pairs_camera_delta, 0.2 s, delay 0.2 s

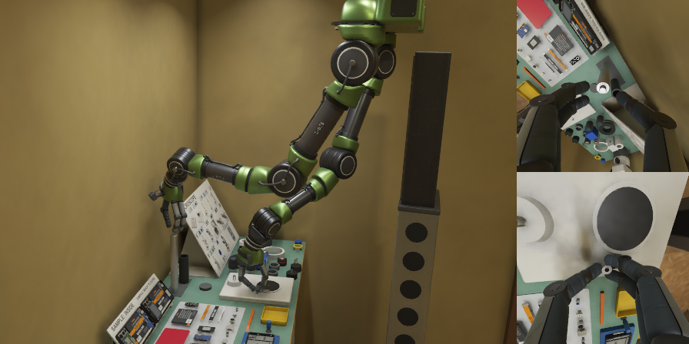R -9 388 1653, 15 96 23, 99 -13 -7, 2, tips 0 -9 143, 12 10 146, -12 9 145. L -285 177 1634, 1 98 20, -66 -15 74, 38, tips 0 28 146, 12 -27 147, -12 -27 147. Base. Camera 1591, 3 -97 -23

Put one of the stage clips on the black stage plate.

R: position x=+0 y=+4 z=+2 grip=-2 thumb thumb_x=+0 thumb_y=+8 thumb_z=-3 index index_x=+0 index_y=-7 index_z=-2 middle middle_x=+0 middle_y=-6 middle_z=-2 | L: position x=+0 y=+0 z=+0 thumb thumb_x=+0 thumb_y=+0 thumb_z=+0 index index_x=+0 index_y=+0 index_z=+0 middle middle_x=+0 middle_y=+0 middle_z=+0 | base forward=+0 left=+0 turn_left=+0.0
